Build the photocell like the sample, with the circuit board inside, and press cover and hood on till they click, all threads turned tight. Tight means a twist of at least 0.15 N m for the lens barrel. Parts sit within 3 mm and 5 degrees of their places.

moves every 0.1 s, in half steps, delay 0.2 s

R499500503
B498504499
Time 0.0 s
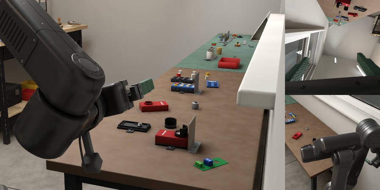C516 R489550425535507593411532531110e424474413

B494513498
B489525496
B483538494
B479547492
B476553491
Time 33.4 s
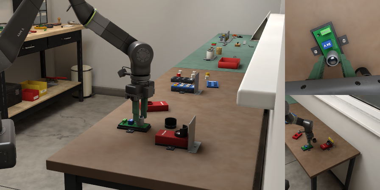C516 R497616571500600500542500591035e428495571

hold
R499500498
R499500498500500500486
hold
hold
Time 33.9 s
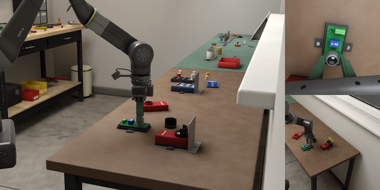C516 R497616571500600500510500600035e429495571

hold
R498498501500518500500
R498498501500560500500
R498498501500594500500
R498498501500606500500
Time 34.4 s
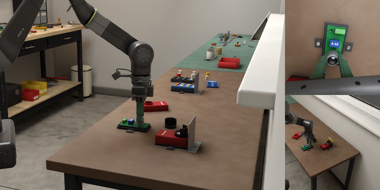C516 R497616571500600500520500598026e429495571

R498498501500608500500
R498498501500610500500
R498498501500610500500
R498498501500608500500
R498498501499608498500
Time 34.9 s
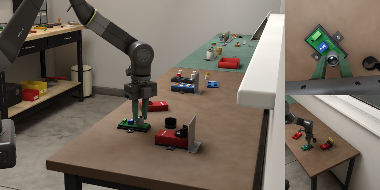C516 R497616571500600500593500537026e429495571

R498498501499610498500
R498498501500610500500
R498498501502610499500
R498498501499608498500
R498498501500608500500
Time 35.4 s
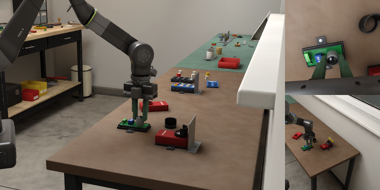C516 R497616571500600500580500440026e429495571

R498498501500610500500
R498498501499610498500
R498498501499608498500
R498498501499608498500
R498498501499610498500
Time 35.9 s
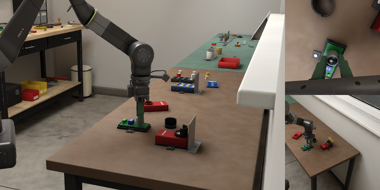C516 R497616571500600500492500400026e429495572

R498498501500610500500
R498498501500610500500
R498498501500610500500
R498498501500608500500
R498498501500608500500
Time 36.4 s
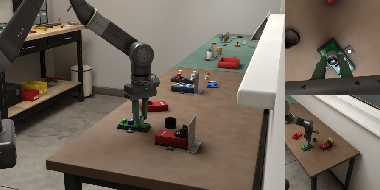C516 R497616571500600500411500454026e429495572

R497498499500610500500
R497498499500610500500
R497498499500610500500
R498498501500608500500
R498498501500592500500
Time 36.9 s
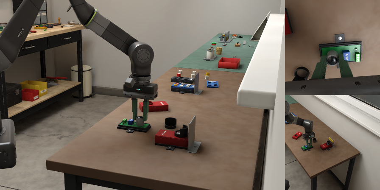C516 R497616571500600500414500551026e429495571

R498498501500552500500
hold
hold
R497498499500500500510
R497498499500500500508
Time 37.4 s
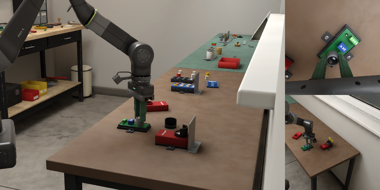C516 R497616571500600500452500588026e429495571

hold
hold
R498498501500496500500
R498498501500462500500
R498498501500420500500
R497498499500396500500
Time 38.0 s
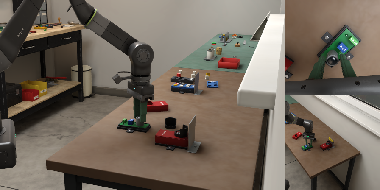C516 R497616571500600500448500586034e429495571

R499500498500390500500
R499500498500390500500
R498498501500390500500
R498498501500390500500
R497498499500390500500
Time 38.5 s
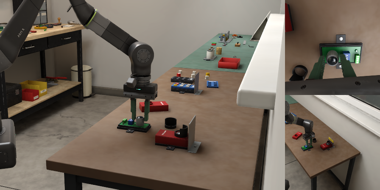C516 R497616571500600500400500506034e429495572

R499498498500390500500
R497498499500390500500
R498500501500390500500
R498500501500390500500
R499498498500388500500
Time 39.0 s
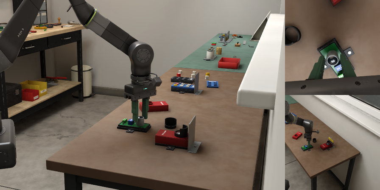C516 R497616571500600500443500418034e429495572

R497498499500388500500
R497498499500390500500
R498498501500390500500
R500498500500390500500
R497500499500390500500
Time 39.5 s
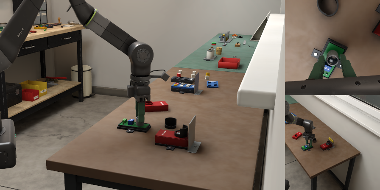C516 R497616571500600500541500409034e429495571

R497500499500390500500
R498498501500390500500
R498498501500390500500
R497498499500390500500
R499498498499390498500
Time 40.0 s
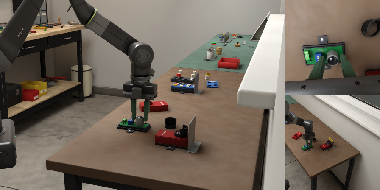C516 R497616572500600500599500487034e429495571

R499498498499390498500
R498498501500388500500
R498500501500388500500
R498500501500390500500
R497498499500394500500
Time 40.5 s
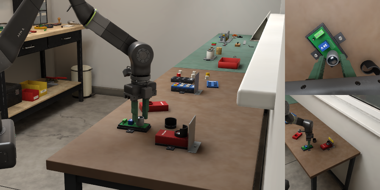C516 R497616571500600500562500579034e429495572

R497498499500426500500
R499498498500470500500
hold
R498498501500500500486
hold
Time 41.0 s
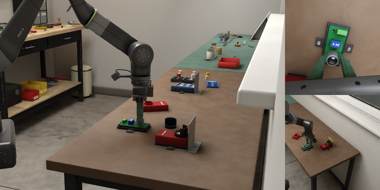C516 R497616571500600500503500600034e429495571

hold
hold
R498498501500504500500
R498498501500538500500
R498500501502580499500
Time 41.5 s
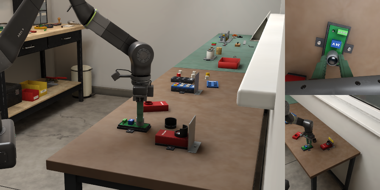C516 R497616571500600500503500600026e429495572

R498500501500604500500
R498500501500610500500
R498500501499610498500
R498500501500610500500
R498500501500610500500
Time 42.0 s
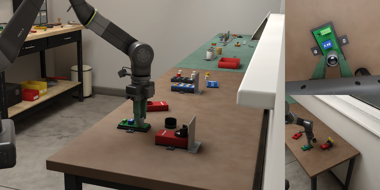C516 R497616571500600500574500568026e429495572

R498500501500610500500
R498500501500610500500
R498500501500610500500
R497500499499610498500
R497500499499612498500
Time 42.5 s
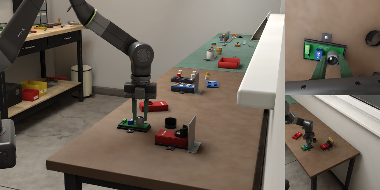C516 R497616571500600500596500472026e429495572

R497500499500612500500
R498500501500610500500
R498500501499610498500
R498500501499610498500
R498500501500610500500
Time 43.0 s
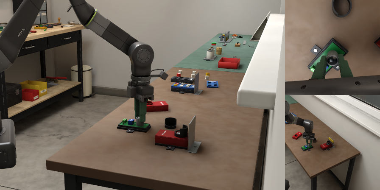C516 R497616571500600500526500403026e429495572

R498500501500610500500
R498500501500610500500
R498500501500610500500
R498500501500612500500
R498500501500612500500
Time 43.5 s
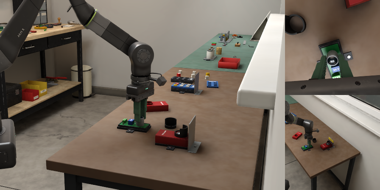C516 R497616571500600500431500427026e429495571

R498500501500610500500
R498500501500610500500
R498500501500610500500
R498500501500610500500
R498500501500610500500
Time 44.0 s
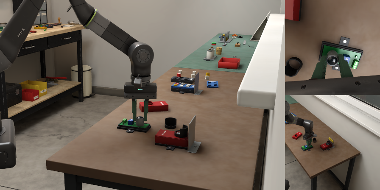C516 R497616571500600500402500521026e429495571

R498500501500608500500
R498500501500574500500
R498498501500530500500
hold
hold
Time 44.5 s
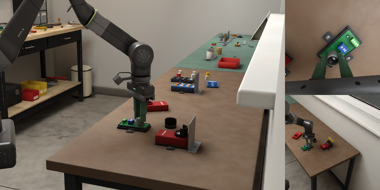C516 R497617571500600500450500587026e429495571

R498498501500500500510
R498498501500500500508
hold
hold
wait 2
R499500498499482498500
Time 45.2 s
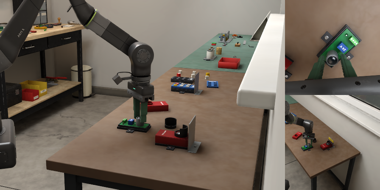C516 R497616572500600500451500587034e429495572

R499500498499440498500
R497498499500406500500
R497498499500392500500
R497498499500390500500
R497500499500390500500
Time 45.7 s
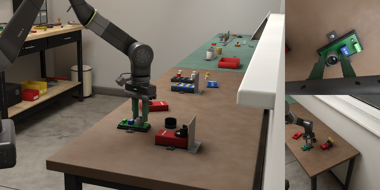C516 R497616571500600500416500554034e429495572

R498500501500390500500
R498498501498390501500
R497498499498390501500
R497498499500390500500
R499498498500390500500
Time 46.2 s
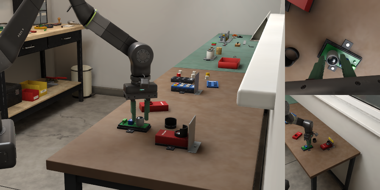C516 R497616572500600499410500456034e429495572

R500498500500390500500
R498500501500390500500
R497500499500390500500
R497498499500390500500
R497498499500390500500
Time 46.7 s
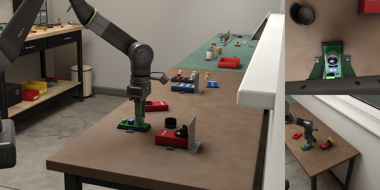C516 R497617571500600500491500400034e429495572

R498498501500390500500
R500498500500390500500
R500498500500390500500
R497500499500390500500
R497500499499390498500
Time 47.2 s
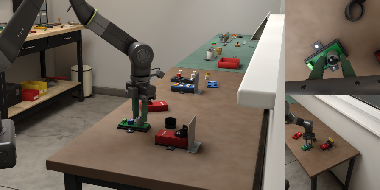C516 R497616571500600500580500440034e429495571

R497498499499390498500
R498498501500390500500
R498498501500390500500
R499498498500390500500
R499498498500390500500
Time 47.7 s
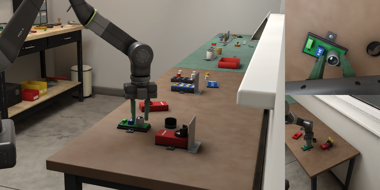C516 R497617571500600500593500538034e429495571

R498500501500390500500
R498500501499390498500
R497498499499406498500
R497498499500448500500
hold
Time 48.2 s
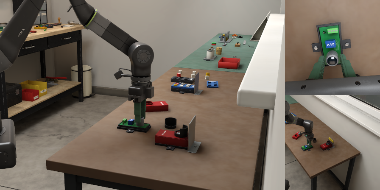C516 R497617571500600500517500598034e429495572

hold
R500498500500500500486
hold
R497498499
hold
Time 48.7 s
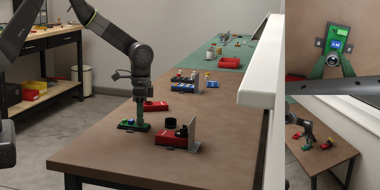C516 R497617571500600500503500600034e429495572

hold
hold
R497498499500518500500
R497498499500558500500
R497498499500594500500
R498498501500608500500
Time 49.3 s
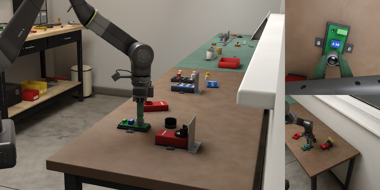C516 R497617571500600500514500599027e429495572

R498498501500608500500
R498498501500608500500
R498498501499610498500
R498498501499610498500
R498498501500608500500
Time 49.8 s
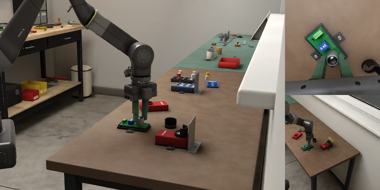C516 R497617571500600500590500543027e429495572

R498498501502608499500
R498498501502610499500
R498498501500610500500
R498498501499610498500
R498498501499608498500
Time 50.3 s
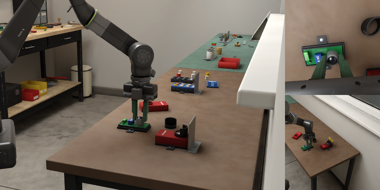C516 R497617571500600500584500446027e429495572

R498498501499608498500
R498498501499610498500
R498498501499610498500
R498498501499608498500
R500498500499600498500
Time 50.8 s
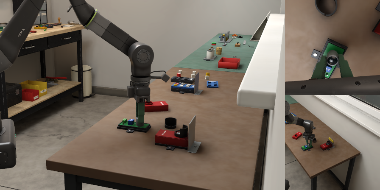C516 R497617571500600500499500400027e429495571

R500498500500582500500
R500498500500564500500
R498498501500558500500
R498498501499548498500
R498498501500528500500
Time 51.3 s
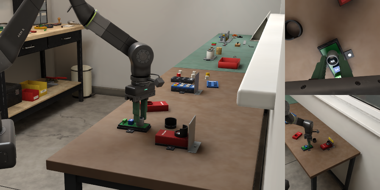C516 R497617571500600500429500429027e429495572

hold
hold
R499498498500514500500
R499498498500526500500
R497498499499524498500
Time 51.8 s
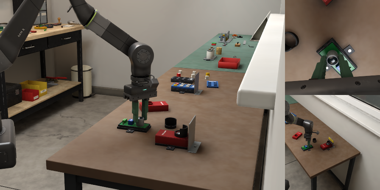C516 R497617571500600500418500443026e429495572

R498498501499514498500
R498498501500508500500
hold
hold
R498498501500502500513
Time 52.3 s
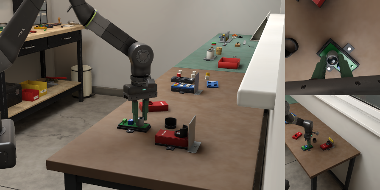C516 R497617571500600500411500454026e429495572

hold
hold
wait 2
R497498499500502500500
hold
hold
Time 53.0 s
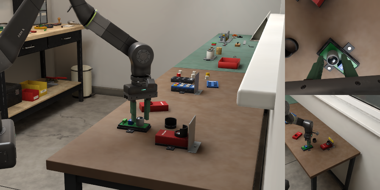C516 R497617572500600500411500454039e429495572

R498490501
R499478503501498497500
R501462513502490492500
R502452527502482487508
R505450544501470478500
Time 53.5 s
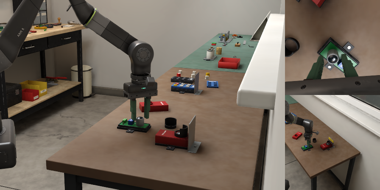C516 R498614572501600500411501454039e426493571

R507456559501460474525
R508466568499454471500
R509478574496450470512
R507488578494448471500
R508494579491448473500
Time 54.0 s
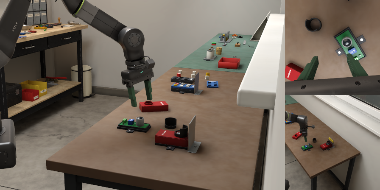C516 R500603586523597504434518427074e415486576

R508498579487448475500
R504502581485448479500
R506506583481448481500
R504510581478448483500
R504512572478454487500
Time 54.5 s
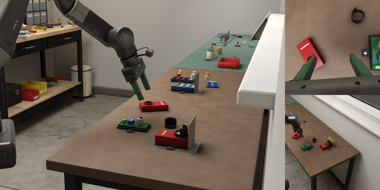C516 R502602608541591509481518403077e413488585

R501510560481462492500
R501506544485472495500
R499504526489482497500
R499502510
R499498503500498500500
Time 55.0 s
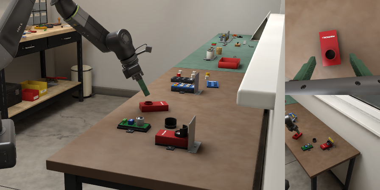C516 R503605625545589509518501402077e414492593

R499498498
hold
hold
hold
hold
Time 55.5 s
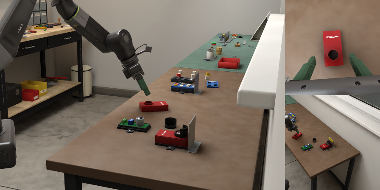C516 R503606626545589509520500402077e414492593

R501496497
hold
R499498498
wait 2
R506512499
R514530501
R524550504
R528558504
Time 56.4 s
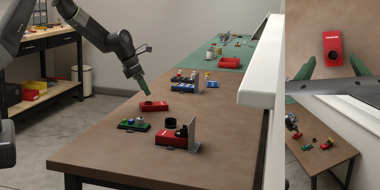C516 R504607626545589509520500402077e417494594

R527552502
R520540502
R513526502
R505514501
R502504499
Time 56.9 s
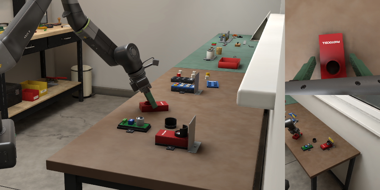C516 R511621627545589509520500402077e426503599

R499500498
R499500498500500500468
hold
hold
hold
hold
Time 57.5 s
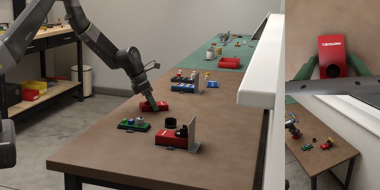C516 R512622627545589509520500402075e426504599

hold
hold
hold
R498488497500498500500
R497478495500494500500
R495466491500486500500
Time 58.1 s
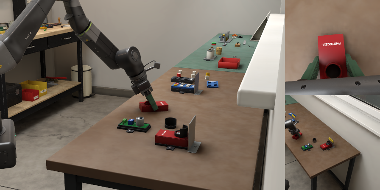C516 R512622627545589509520500402055e426503599

R492460484500476500500
R491456473500462500500
R488458465500450500500
R485462463499442503500
R483466464499438503500
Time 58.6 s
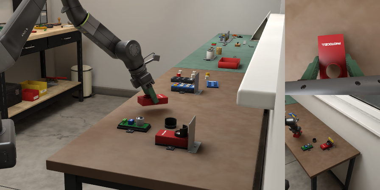C516 R510612622541589521546500411055e422496590

R483472464500438500500
R482478462500438500500
R481482460500438500500
R481486457500438500500
R481488457500438500500
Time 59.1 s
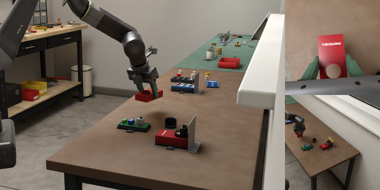C516 R505605612523589539587500450055e422492578

R481490457500438500500
R479492457500438500500
R480492456500440500500
R480494456500440500500
R479494454500438500500
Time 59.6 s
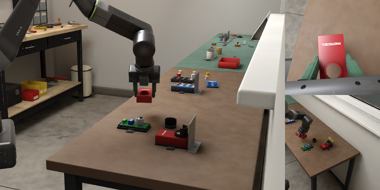C516 R501603600498589545600500505055e427494570

R479496454500438500500
R481498453500440500500
R481502453499440498500
R481508453499440498500
R481512453498440501500
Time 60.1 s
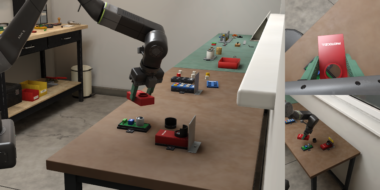C516 R496602587474589537581500558055e433498567

R483518452498440501500
R485520455500446500500
R486518462500454500500
R489512474500466500500
R493508485500478500500
